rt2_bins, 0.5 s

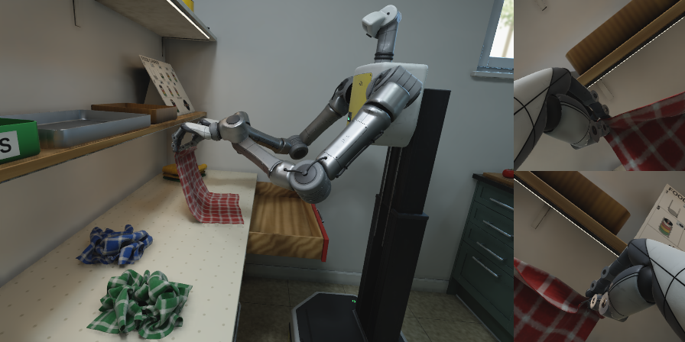R 794 -180 1088, 61 8 -79, 78 11 62, 0, tips 17 44 134, 26 54 136, 5 53 136, -12 51 131. L 784 117 1100, 62 -4 -79, -79 5 -62, 0, tips 18 -48 133, 28 -57 135, 7 -55 134, -11 -52 132. Base. Camera 472 1138 1313, 2 -97 -26, -100 -4 7

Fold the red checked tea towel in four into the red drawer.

0 156 129 89 130 117 134 255 128 128 128 128 128 128 128 128 128 128 128 128 148 129 95 128 115 137 254 128 128 128 128 128 128 128 128 128 128 128 128 128 128 128
